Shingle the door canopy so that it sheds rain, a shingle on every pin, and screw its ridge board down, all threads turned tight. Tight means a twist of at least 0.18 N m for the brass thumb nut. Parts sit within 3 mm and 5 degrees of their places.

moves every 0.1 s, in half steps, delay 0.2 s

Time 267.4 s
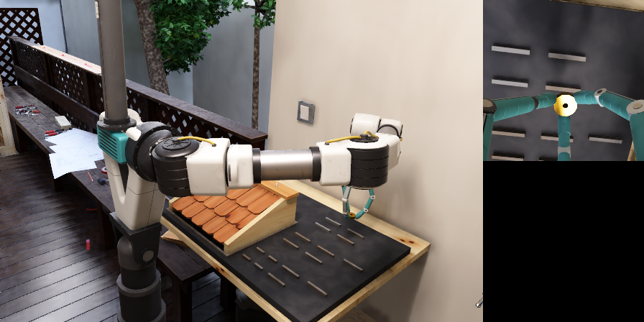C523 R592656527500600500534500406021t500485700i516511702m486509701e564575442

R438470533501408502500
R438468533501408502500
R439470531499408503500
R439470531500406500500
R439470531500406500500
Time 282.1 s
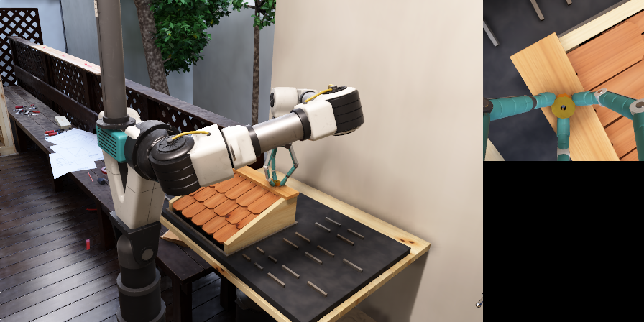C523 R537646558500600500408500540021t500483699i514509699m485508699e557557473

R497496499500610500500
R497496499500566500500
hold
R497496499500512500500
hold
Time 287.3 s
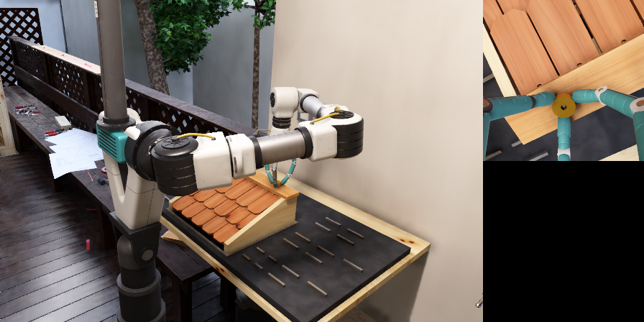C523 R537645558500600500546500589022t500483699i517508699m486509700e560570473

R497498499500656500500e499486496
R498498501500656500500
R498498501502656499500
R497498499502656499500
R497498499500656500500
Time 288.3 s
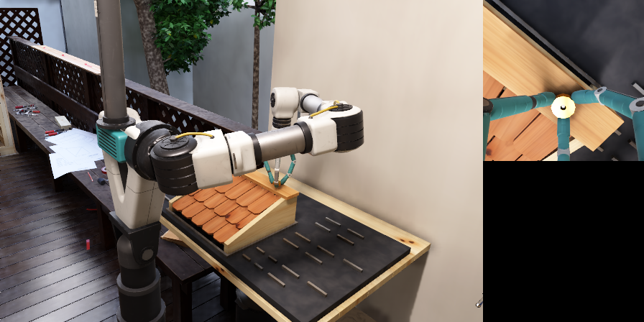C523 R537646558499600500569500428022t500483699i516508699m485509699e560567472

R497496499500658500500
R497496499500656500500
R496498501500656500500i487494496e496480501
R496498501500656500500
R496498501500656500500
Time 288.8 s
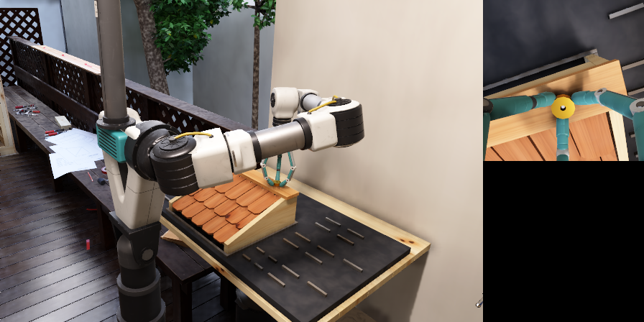C523 R537646558500600500474500403022t500483699i515509699m484508699e559564473

R496498501500656500500
R496498501499656498500
R496498501499656498500
R497496502500656500500e494480502
R498496501500656500500
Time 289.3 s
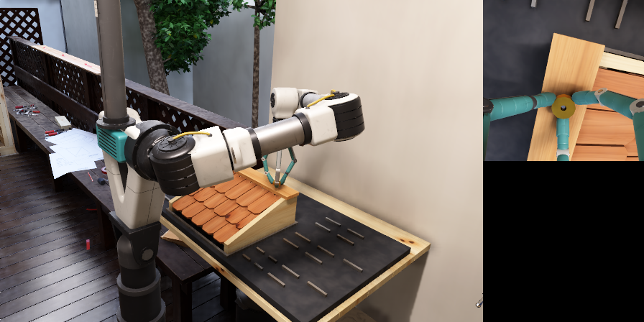C523 R537646558500600500404500471022t500483699i515509699m484508699e558560473

R498498501500656500500
R498498501500656500500t500511496i485493495m515490494
R498498501500650500500i487493495m514490494
R498496501500612500500i485493495m515489494e494480499
R498496501500568500500t500513496i483492494m516488493
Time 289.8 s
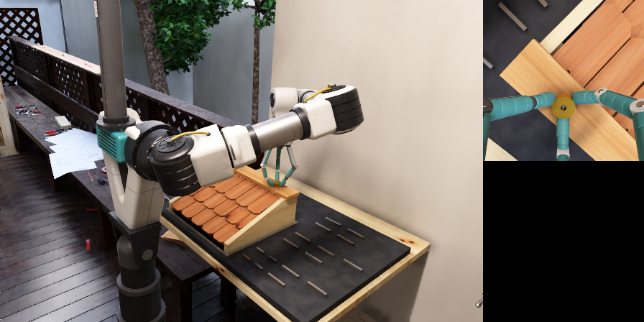C523 R537646558500600500424500565022t500483699i516509699m485508699e557556474

Rt500514495i481491492m519487492
Rt500513496i483492494m516488493
Rt500515495i481491492m518487492
Ri480490492m519486492
Rt500512496i484493494m514489494
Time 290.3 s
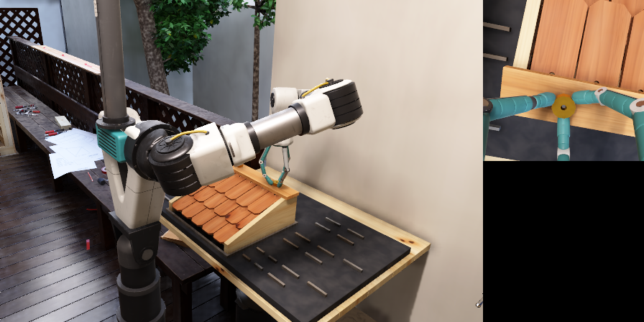C523 R537646558500600500464500593021t500483698i516509699m485509699e556553474

R497496499500496500500t500504499i495498499m505496499
R497496499500484500500t500499500i501500500m499500500
R497498499500446500500t500499500i501501500m499501500
R497498499500404500500t500498500i501501500m498501500
R496498501500370500500t500498500i502501500
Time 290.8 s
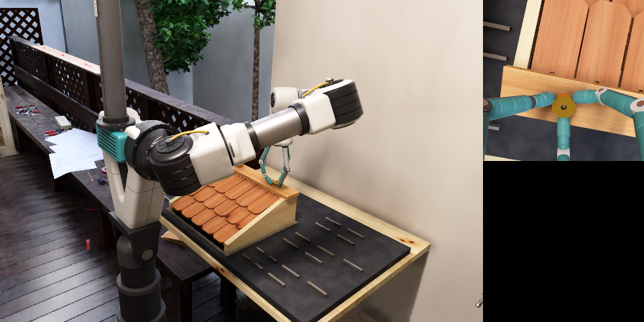C523 R537646558500600500462500592024t500482699i517509699m484509700e556553474

R497498502502354499500t500497500m498501500
R496498501502348499500t500498500
R497498499502344499500m498501500
R497498499499344498500t500499500i501501500m498501500e506522498
R497498499499342498500
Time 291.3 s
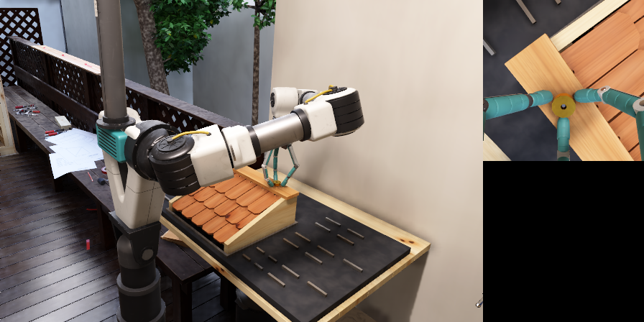C523 R537646558500600500406499533030t500478699i519511699m482510700e558557473

R497498499499342498500
R496498501500342500500t500499501
R497498499500344500500e505518497
R498498501500344500500
R497498499500344500500
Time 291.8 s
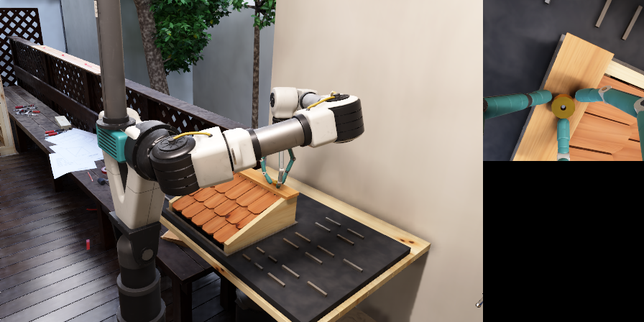C523 R537646558500600500423500437033t500477699i520511699m480511700e559561473

R496498501500342500500
R496498501500342500500
R497498499500342500500e503514498
R497498499500344500500
R497498499500344500500
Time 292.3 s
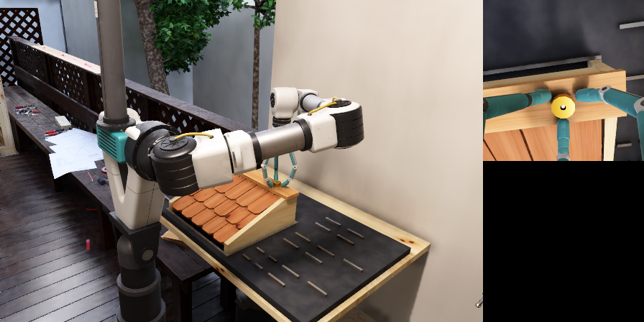C523 R537646558500600500513500401033t500477700i520511699m480511700e559565473

R497498499500344500500
R498498501500342500500
R497498502500342500500e503514498
R496498501500342500500
R496498501500342500500
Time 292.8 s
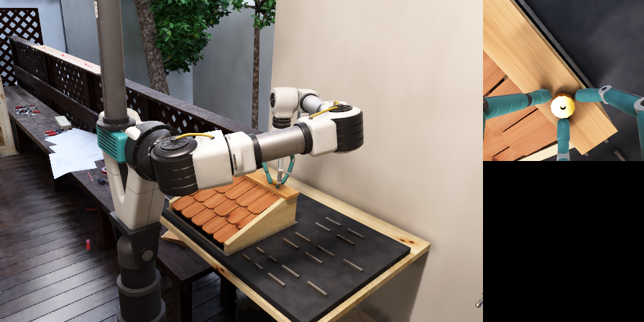C523 R537646558500600500591500460033t500477700i520511699m480511700e560567473

R496498501500344500500
R497498499500344500500
R497498499500344500500e502510496
R497498499500342500500
R497498499500350500500
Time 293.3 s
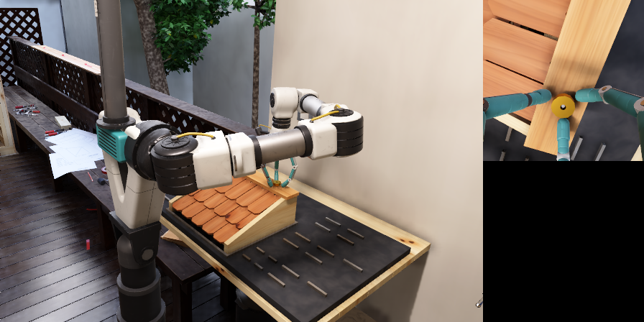C523 R537646558500600500582500557033t500477700i520511699m480511700e560570473

R497498499500388500500
R497498499500432500500
hold
hold
hold
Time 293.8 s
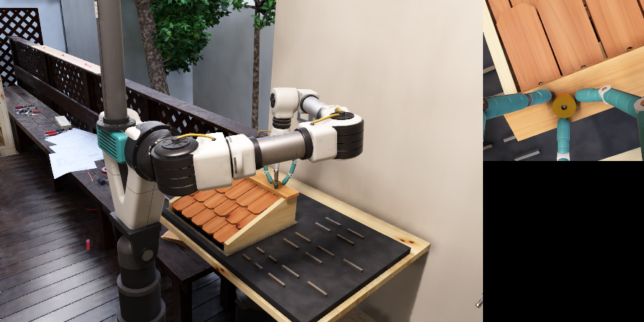C523 R537646558500600500519500598033t500477700i520511699m480511700e561572472

hold
R497498502500502500500t500504500i498499500m503499500
R497498502500506500500t500506500i496498500m505498500
R496498501500510500500t500506500i496498500m505497500
R497498499499520498500t500502500i496498500m504497500
R497498499499556498500t500501499i496498500m504497500
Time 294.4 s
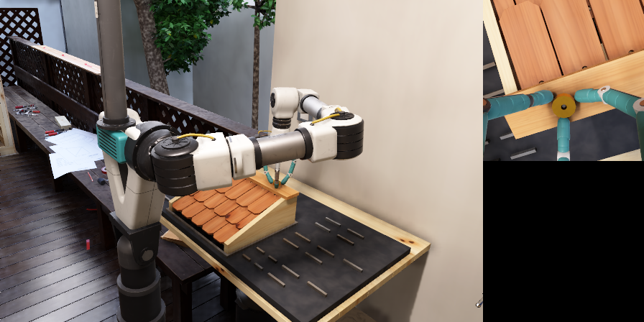C523 R537646558500600500517500599028t500480700i518510699m482511700e561572473

R497498502500596500500t500505499i497498499m504498499e498490501
R497498502500630500500t500511497i489494496m511493496
R497498499500646500500t500514496i484493494m515490494
R497498499500654500500i484495495m514490494
R498498501500656500500i484495495m514489494
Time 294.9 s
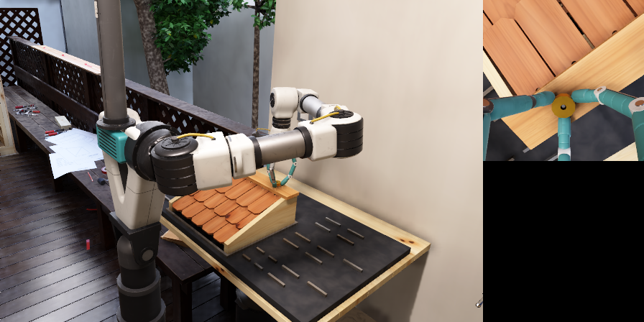C523 R537646558500600500554500584023t500482700i517507699m486509700e560570473

R498498501500656500500
R498498501500656500500i484495495e499486496
R497498499499656498500
R497496499499656498500
R497498499499656498500t500514496i483495494m516488493
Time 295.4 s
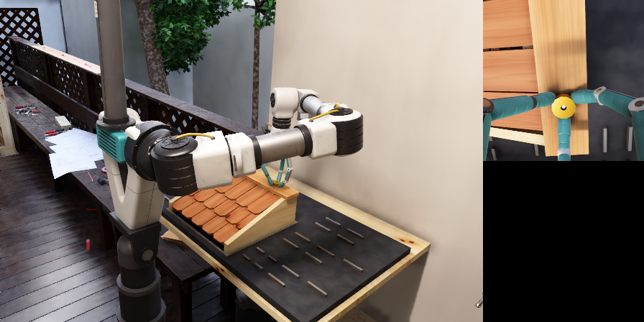C523 R537646558499600500600501500021t500483699i516507699m486509700e560569473

R497498499500656500500t500514495i481494493m518487492
R497498499502656499500
R497496499502656499500e498484497
R497496499500656500500i482495494
R497496499500658500500
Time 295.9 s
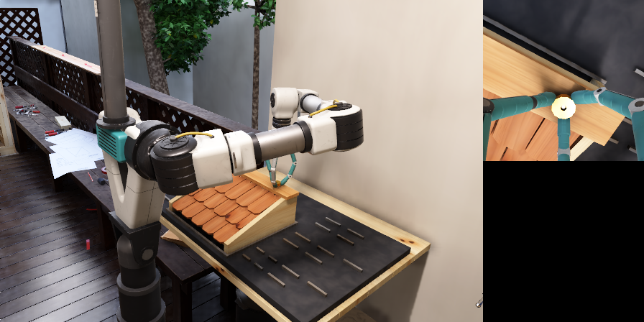C523 R537646558500600500553500415021t500484699i515508699m485509700e560566473

R497496499500658500500i481494493m519487491
R497498499500658500500
R496498498499656498500t500514496m520486491e496480501
R494496499500656500500i480493493m521486491
R496496501500656500500t500515495
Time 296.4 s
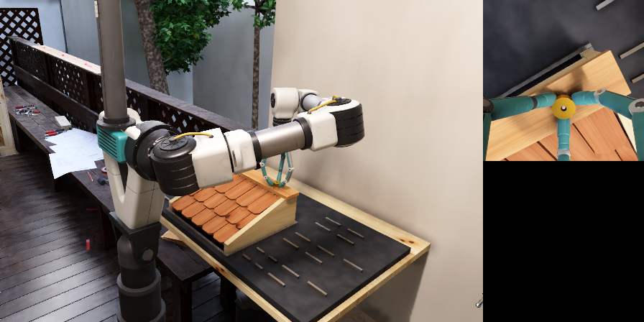C523 R537646558500600500455500410021t500484699i514509699m485509700e559563472

R496496501500656500500
R496496501500656500500i479492492m522485490
R496496501500656500500e494478502
R497496502500656500500
R497496502500656500500
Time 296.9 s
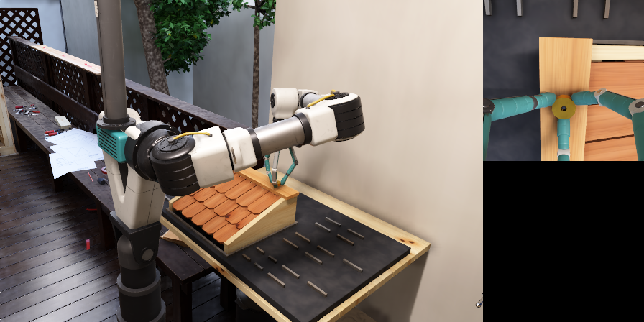C523 R537646558500600500400500490021t500484699i514509699m485509699e558560473

R497496502500656500500
R497496502500650500500
R497496502500612500500
R498496501500568500500
Rm521486491
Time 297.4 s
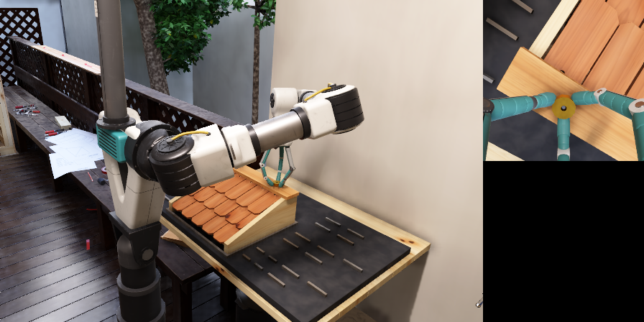C523 R537646558500600500439500579021t500484699i515508699m485509699e557555473

hold
hold
hold
R498496501500496500500t500511496i484495494m517489493
R498496501500484500500t500504499i494498498m506496498e501500497
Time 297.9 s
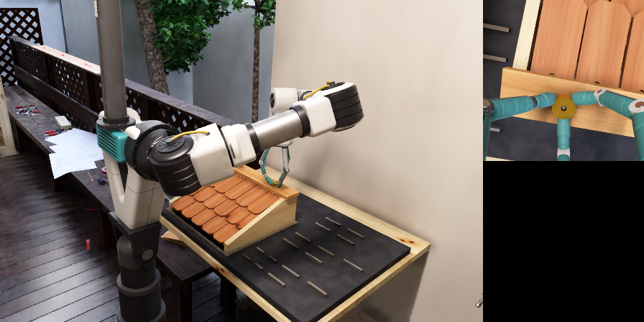C523 R537646558500600500465500594021t500484699i514509699m485509699e557554474

R498496501500446500500t500499500i501500500m499500500
R498496501500404500500t500499500i501501500m499501500
R498498501502368499500t500499500i501501500m499501500
R498498501500352500500t500499500i502501500m498502500
R497500499500344500500t500496500i503501500m497502500e508524497
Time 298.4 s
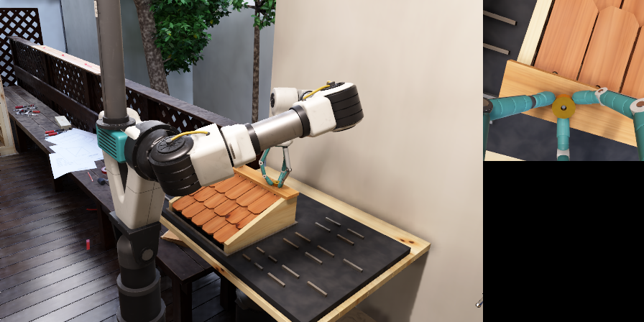C523 R537646558500600500447500585025t500481699i516510699m483509700e557555473

R496498501499342498500t500497500
R496498501500342500500m498501500
R496498501500342500500t500499500
R497498499500342500500i501500500
R497498499502340499500t500499500e507522493
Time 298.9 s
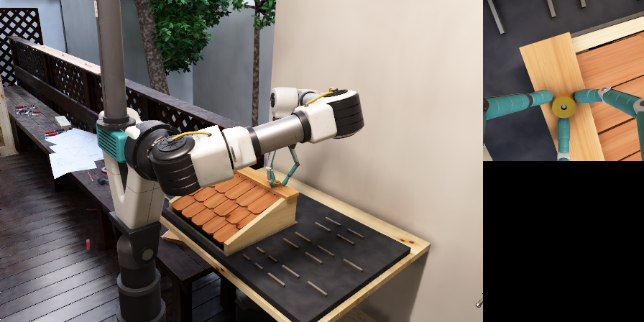C523 R537646558500600500400500502032t500478699i519511699m480512700e558559473

R497498499502340499500t500499500
R497498499502340499500
R497498499500342500500
R497498499500342500500e503514498
R497498499500342500500
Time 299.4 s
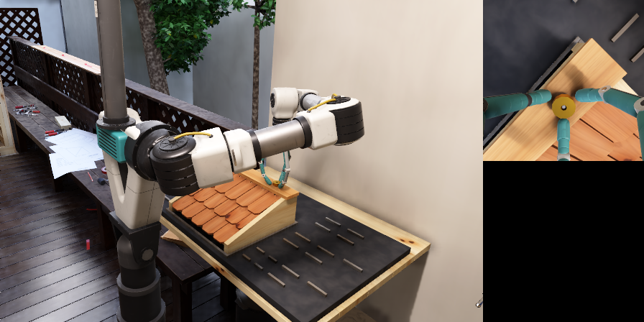C523 R537646558500600500447500415034t500477699i520511699m480512700e559563473

R496498501500340500500
R496498501500340500500
R496498501500340500500
R498498501500342500500
R498498501500342500500e504512495
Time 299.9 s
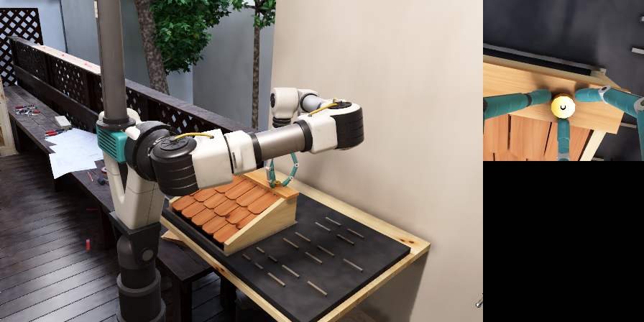C523 R537646558500600500546500411034t500476699i520511699m480512700e560566473

R497498499500342500500
R497498499500340500500
R496498501500340500500
R497498499500348500500
R497498499500386500500
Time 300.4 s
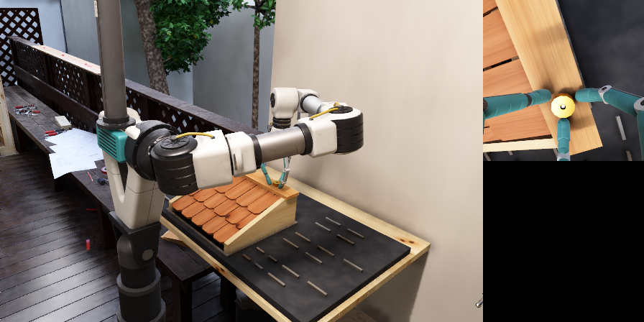C523 R537646558500600500600500494034t500476699i520511699m480512700e560568473

hold
hold
hold
hold
hold
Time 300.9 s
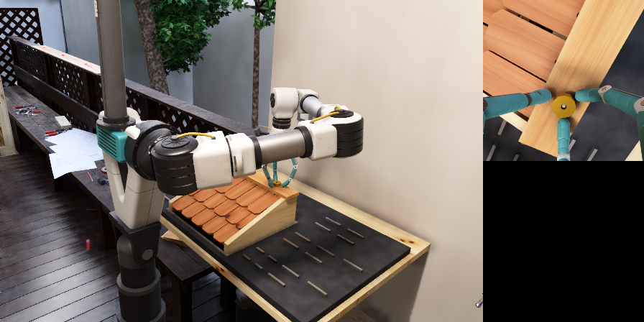C523 R537646558500600500580500559034t500476699i520511699m480512700e560571473

Rt500503500i498499500m503498500
R497498502500504500500t500505500i496498500m505497500
R497498502500510500500t500505500i496498500
R497498502500520500500t500505500i496498500m505497500
R497498499502554499500t500501500i496498500m504497500e499492498
R497498499502592499500i499500500m502499500
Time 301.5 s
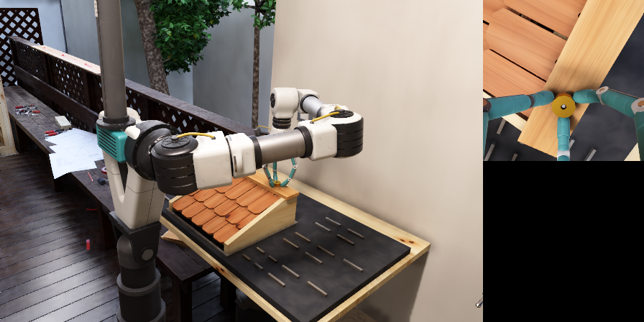C523 R537646558500600500581501559026t500480700i517510699m484509700e560571473

R497498499500624500500t500511496i487493495m513492494
R497498499500638500500t500521492i475488489m524485488
R497498499500644500500i474488489m524484489
R497496499499646498500e499486498
R497496499500648500500t500519493i473489489m524482488
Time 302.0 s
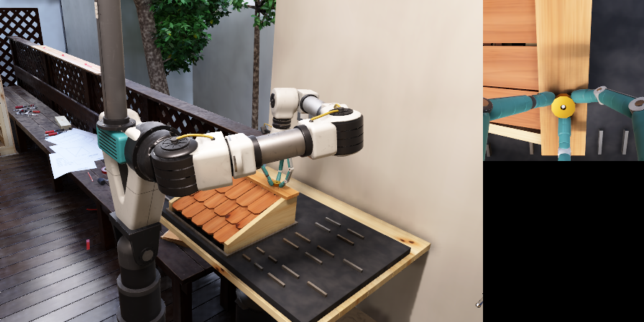C523 R537646558499600500600501499021t500483699i516506699m487509699e560569473

R497496499500648500500t500518494i474491490m522483489
R497496499500648500500t500521493i471489488m526481487
R497496499500648500500t500518494i474491490m522483489e497484499
R497496499499648498500
R497496499499648498500i474492490
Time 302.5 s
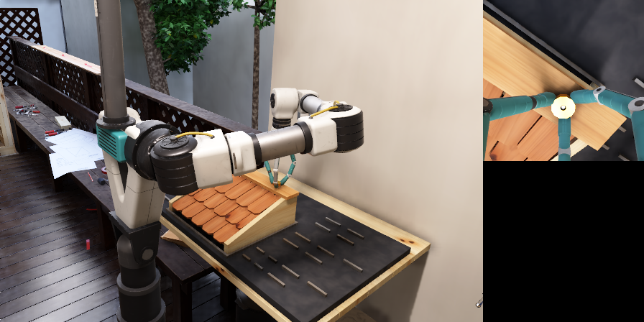C523 R537646558499600500564500423020t500483699i515507699m486509699e560567472

R497496499500648500500m524483489
R496496501500648500500
R496496501500648500500
R496496501500648500500e495482503
R496496501499648498500
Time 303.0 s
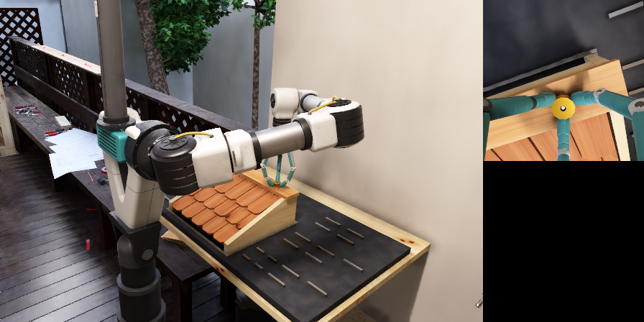C523 R537646558500600500474500404020t500484698i514508699m485509699e559564473

R496496501499648498500
R496496501500648500500
R496496501500642500500
R496496501500606500500t500518494i473490489m526481487
R497496502500564500500t500517494i474492490m524482488
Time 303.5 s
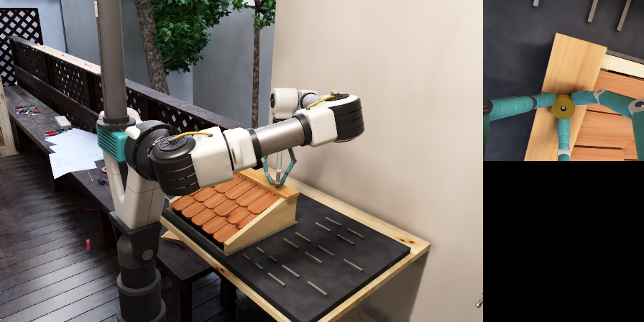C523 R537646558500600500406500466020t500484698i515508699m485509699e558561473

Rt500520493i470491488m526479486
Rt500522492i467490486m529477485
Rt500525490i463488483m532475482
hold
R498496501499506498500
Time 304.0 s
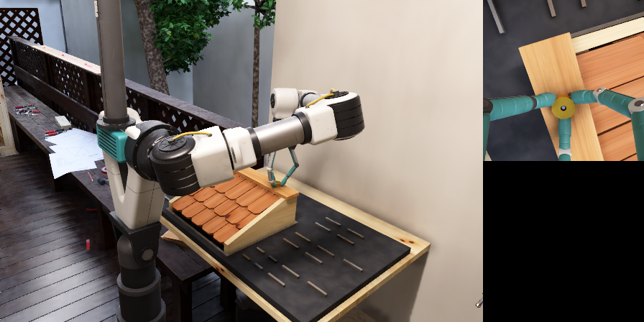C523 R537646558499600500401499512020t500484698i515507699m486510699e558560473

R496496501499524498500t500524491i463489483
R496496501499542498500
R496496501500542500500
Ri462491483m530473482
hold
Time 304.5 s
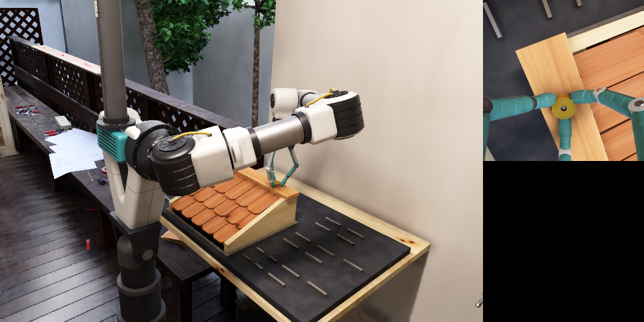C523 R537646558500600500402500521020t500484698i515506699m487510699e558559473

Ri461493483m530471482
hold
hold
R497496502502524499500e497490499
R497496502501544497500i460494483m529471482
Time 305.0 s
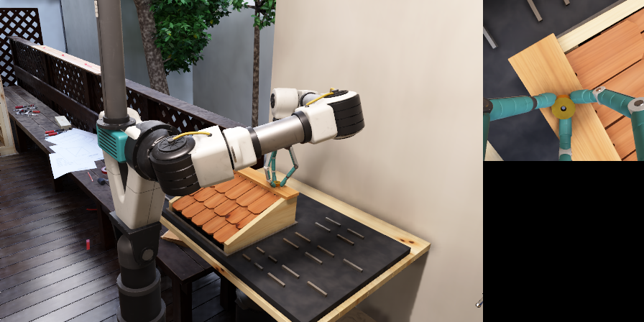C523 R537646558499600500405500532020t500484698i515506699m487510699e558559473

R497496502499546498500
R497496502500532500500
hold
hold
Ri477480487m528470482
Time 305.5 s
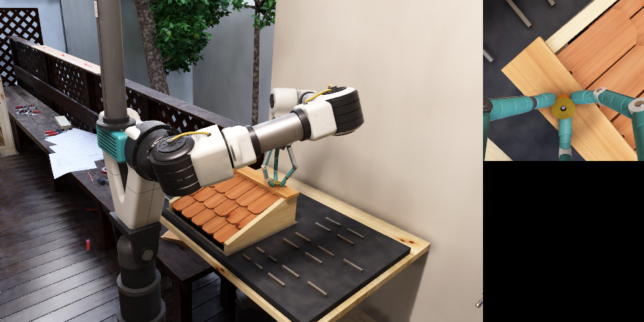C523 R537646558500600500414500550020t500484698i509514698m487510699e557557474

Rt500526491i497480496m530487486
Rt500520493i505487501m521502494
R488494503500498500500t500516495i503496502m514498496
R488496503500494500500t500507498i513502506m504504500
R488496503500478500500t500494501i526510509m489512504
